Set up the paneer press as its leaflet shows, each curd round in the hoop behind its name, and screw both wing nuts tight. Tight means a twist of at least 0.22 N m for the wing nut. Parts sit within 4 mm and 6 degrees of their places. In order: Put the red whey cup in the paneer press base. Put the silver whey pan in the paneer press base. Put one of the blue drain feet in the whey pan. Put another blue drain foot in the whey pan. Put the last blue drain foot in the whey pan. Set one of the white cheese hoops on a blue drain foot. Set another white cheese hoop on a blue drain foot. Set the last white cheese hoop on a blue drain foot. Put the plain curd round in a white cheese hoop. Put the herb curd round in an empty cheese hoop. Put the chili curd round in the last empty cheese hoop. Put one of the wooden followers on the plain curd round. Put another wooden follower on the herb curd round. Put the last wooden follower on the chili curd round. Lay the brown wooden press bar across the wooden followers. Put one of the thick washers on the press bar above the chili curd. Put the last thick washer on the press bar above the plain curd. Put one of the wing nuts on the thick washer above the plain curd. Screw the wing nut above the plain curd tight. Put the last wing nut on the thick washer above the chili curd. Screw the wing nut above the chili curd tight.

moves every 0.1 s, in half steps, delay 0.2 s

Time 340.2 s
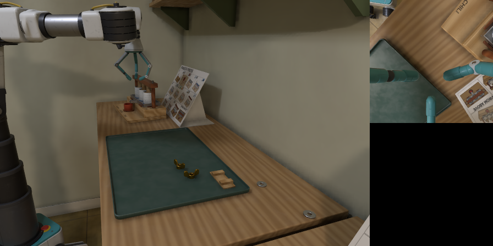C518 R446547542500600500580500560040t500473668i523513668m477513668e453486450

B455451578
B455450580
B455450579
B456452576
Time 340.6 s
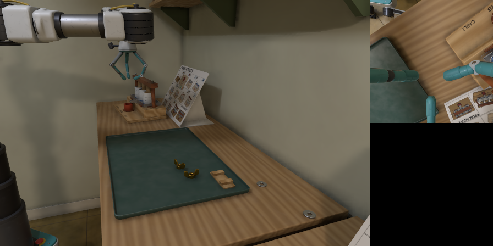C518 R438547545500600500565500576040t500473668i523513668m477513668e466486457

B458455573
B461458567
B465463560
B470468551
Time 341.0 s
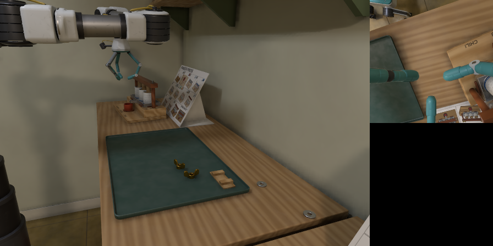C518 R430547545500600500546500589040t500473668i523513668m477513668e477486466

B476475542
B482481531
B488488520
B494495509
